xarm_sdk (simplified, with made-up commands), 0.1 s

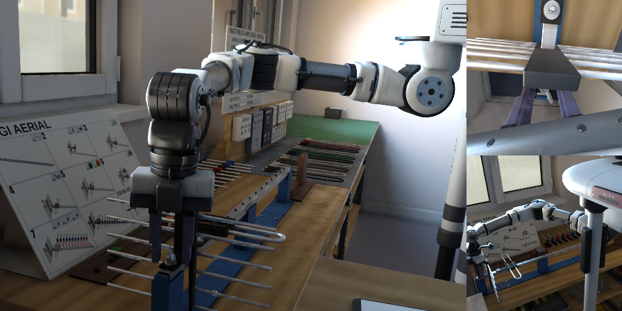R 561 508 128, 0 0 -100, -95 -31 0, 32. Base. Camera 282 1065 410, 32 -92 -21, -94 -34 6
arm.set_servo_cartesian([561.0, 507.7, 128.1, 179.8, -0.1, -71.8])
arm.set_gripper_position(249)
base.move(0.0, 0.0, 0.0)

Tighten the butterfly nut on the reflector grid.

arm.set_servo_cartesian([561.0, 507.7, 128.2, 179.8, -0.1, -71.7])
arm.set_gripper_position(340)
